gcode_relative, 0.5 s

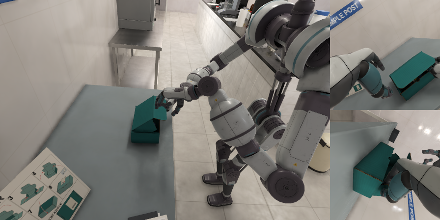R 629 -91 890, 99 -1 -13, 1 100 0, 0, tips 21 41 152, 27 58 152, 9 56 78. L 566 119 1032, 26 -8 -96, -94 21 -28, 44, tips 21 -14 153, 21 -102 155, 9 -54 93. Base. Camera 637 792 1575, -8 -77 -63, -100 4 8

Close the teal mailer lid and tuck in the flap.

T2 G91 G1 X27.7 Y-90.0 Z-31.2 A4.2 B14.4 C9.3 S43.9
